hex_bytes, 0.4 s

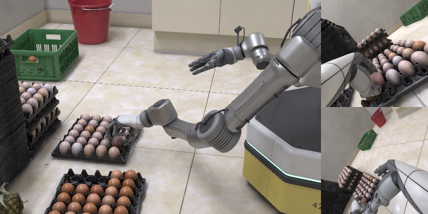R 151 639 1693, -84 28 -47, -35 39 85, 104, tips 9 -10 133, 25 112 135, 7 113 135, -11 113 131. L -158 884 1543, -38 92 7, 91 39 -17, 37, tips 14 -25 134, 26 -78 135, 7 -78 135, -11 -47 60. Camera 950, 0 43 90, 100 0 0

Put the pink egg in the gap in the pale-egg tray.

8008008008008008000008008008008008008008008008008008008007FE85F8D87E1802802CA88007F480B800800800800800800800800800
